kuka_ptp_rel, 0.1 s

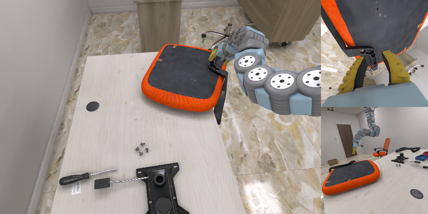R joints 26 -1 -31 29 -43 -24 -1, 612 -80 193, 52 -10 -85, 66 68 32, 41. Torso joints 451. Base. Camera 47 593 854, 54 -32 -78, -52 -85 -2

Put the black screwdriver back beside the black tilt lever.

PTP_REL {A1 -4.51, A2 -0.81, A3 -0.17, A4 1.18, A5 0.80, A6 -0.26, A7 -3.01}
GRIP(39.9)
